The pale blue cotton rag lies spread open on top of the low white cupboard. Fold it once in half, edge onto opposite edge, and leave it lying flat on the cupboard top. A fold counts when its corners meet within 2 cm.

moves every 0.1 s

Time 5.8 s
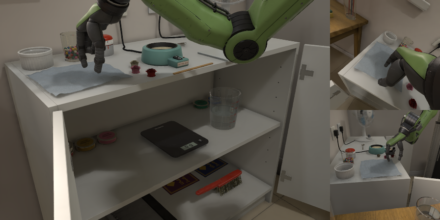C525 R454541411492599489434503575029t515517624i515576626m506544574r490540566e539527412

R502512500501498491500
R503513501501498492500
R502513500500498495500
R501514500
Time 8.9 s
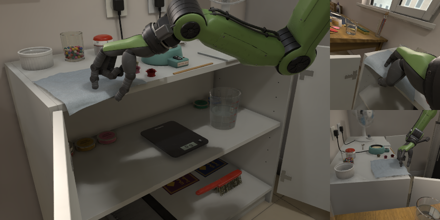C525 R464551398461591488414468539029t515516624i515576625m506544574r490540566e571537420

R500504498508487510500
R499504498508487509500
R498504499508488510500
R496503501508489509500
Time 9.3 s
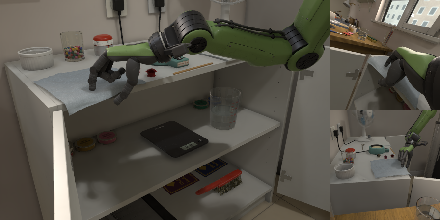C525 R463552397451586491414453517029t515516624i515576625m506544574r490540566e576535424

R494502505506493506500
R492500508503498503500
hold
R498500502
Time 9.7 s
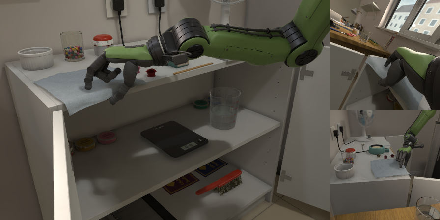C525 R461552400446584493416447509029t515516624i515576625m506544574r490540566e576534426

hold
hold
hold
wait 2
R500498501497504497500t500503500i500497500
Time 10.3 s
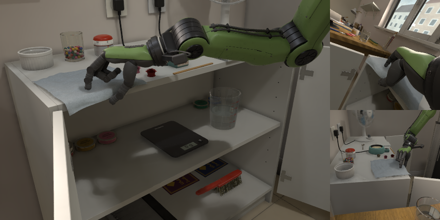C525 R461552400446584493416447510029t515516624i515576625m506544574r490540566e576534426

R500497503494508494500t500505500i500495500
R501496503493511492500t500505500i500495500
R502496502492511492500t500505500i500495500
R502496502492512492500t500504500i500495500
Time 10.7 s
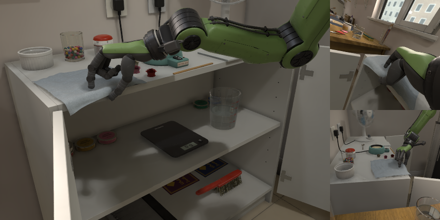C525 R461551401454588491414457527021t515522625i515571625m506544574r490540566e573535424

R502496502492513492500t500504500i500495500
R501496501492513492500t500504500i500495500
R501497501493512492500t500505500i500495500
R501496502495512491500t500505500i500495500
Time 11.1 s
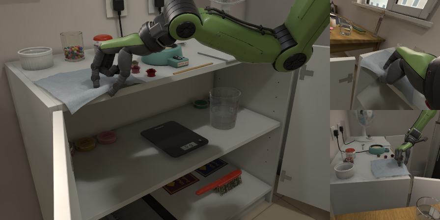C525 R462550402463592488416472547013t515526625i515566626m506544574r490540566e568536421

R501496502495511491500t499505500i500494500
R500497501496510492500t499505500i500494500
R500498501497508492500t500505500i501494500
R500498501498507493500t500505500i501494500
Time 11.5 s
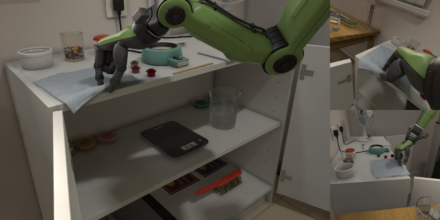C525 R463549402472595487422486561003t515533625i516558626m506544574r490540566e561536417

R500498501498506494500t500505500i501494500
R500498501499504495500t500505500i500494500
R500499500499503495500t500505500i501494499
R500499500499503495500t500506500i501494498
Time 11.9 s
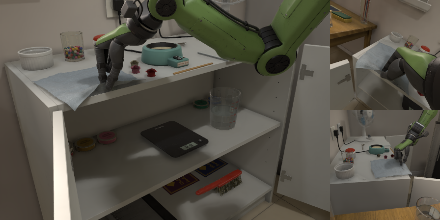C525 R463548403479597486426493566000t515537625i516553626m506544574r490540566e556535414

R499499501499504494500t500507499
R497497502500504493500t500508499i500498499
R496495503500503491500t501507497i501494498m500500499
R496494502500503490500t502511496i502489496m500500497r500500497
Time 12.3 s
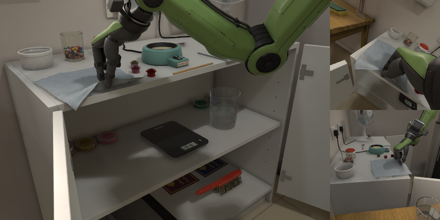C525 R463547403489598486429502570000t514540625i516554626m506544574r490540566e549534411

R496493502500503490500t502514495i503485495
R492490506501502488500i502486495m500500497r500500497
R488488510501501485500m500500497r500500497
R485487513501500485500t501514495m500500497
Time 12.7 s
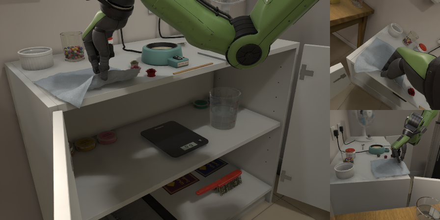C525 R460543406507599487433514573000t515539625i517552626m506544570r490541562e537528408

R486489514501499487500m500500497r500500497
R492493510501499493500m500500497r500501497
R498498504500500498500m500500497
Rm500500497r500501497
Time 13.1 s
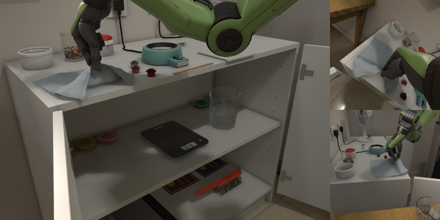C525 R456540410519597487435522572000t514539625i516552626m506544566r490541559e529522407

Rm500500497
R500500500r500501498
Rm500501498
R495500504500500499500t501513496i502488496r500501499
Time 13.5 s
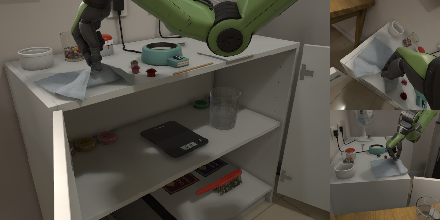C525 R456540410519597487435522573000t514539625i516552626m506545563r490543556e529522407

R487501513500499496500t502512496
R480502521500499495500i502489496
R476502525t502512496
R476504526501500500500t501512496
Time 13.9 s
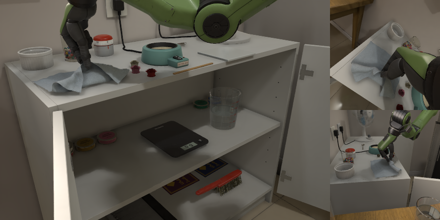C525 R448541419524596488436525572000t515538625i517551625m506545563r490543555e522515408

R477506525501500503500t501514496i502490496r500500501
R479508523501500505500m500500501
R483509520502500507500
R488510515502500506500t501514496
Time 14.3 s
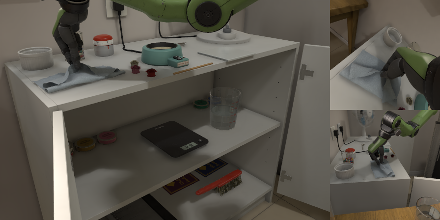C525 R439545429518598490434519573000t515538626i518551625m506545563r490543556e519509410

R492509510501501505500
R495506506
R498503502
hold
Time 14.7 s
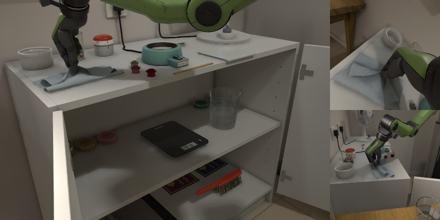C525 R437547431515598490434517573000t515538626i518550625m506545563r490543556e519509411

Rm500500501
hold
hold
hold
Rt501514496
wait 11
R500499501501500504500
R500499501503500508500t501511497i500495498m500499501r500499502
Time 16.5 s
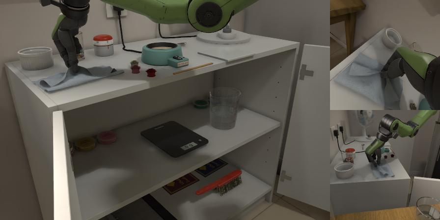C525 R437547431513599491434515573000t514537626i518549625m506545564r490543556e520510411

R500500503504498511500t501502498i499504500m500499505r500499505
R499500504505497512500t501493499i497514501m500500506r500499505
R498499503505496512500t501492499i498512500m500500506r500499506
R498499502505495512500t501491499i498515499m500500505r500499505
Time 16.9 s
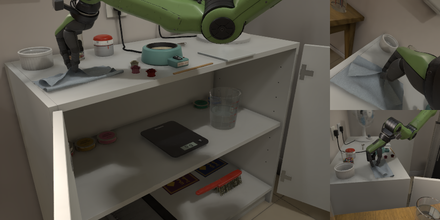C525 R436547432496600498430498571004t515532625i516558626m506544570r490541562e528517415

R499499502505494512500t500496499i499508499m500500502r500499504
R499499502505494511500i499504500m500500502
R500499501503496506500
R500500500m500499501
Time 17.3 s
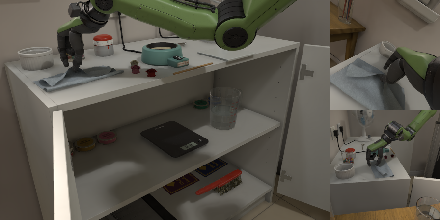C525 R435546434482598504426483565011t515528624i515566625m506544574r490540566e535521418

hold
R500500499500500500500
R501500500
R504501502501500501500
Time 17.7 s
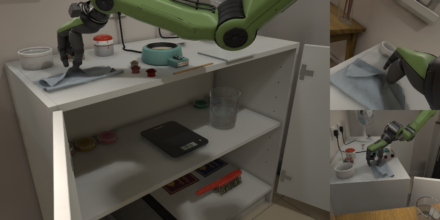C525 R435546434481598504425483564011t515528624i515565625m506543574r490540566e535521418

R507501505502500501500
R511500508502501501500
R514500509502502501500
R516501510502503500500
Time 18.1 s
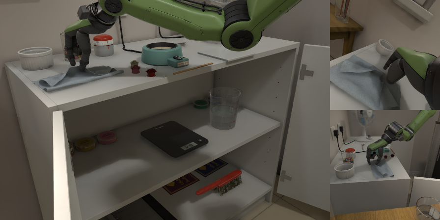C525 R440547437480598507427480565011t515528624i515565625m506543574r490540566e540523422

R516501512502504499500
R513500514502504498500
R510499515502504498500
R507499515502504498500
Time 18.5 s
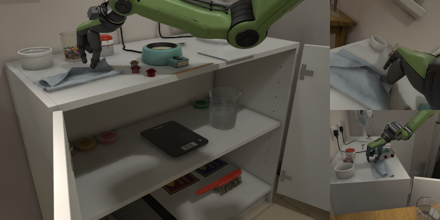C525 R446547442482598511430480568011t515528624i515565625m506543574r490540566e544522427

R505499517502504498500
R503498518502504498500
R501497517501504497500
R499494516501504496500
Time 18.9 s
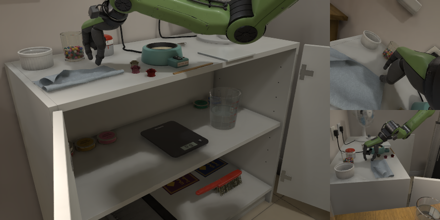C525 R447546450487598514433481572011t515528624i515565625m506543574r490540566e543520429

R497490513500504497500
R495485505500503497500
R496483498499501498500
R497488496
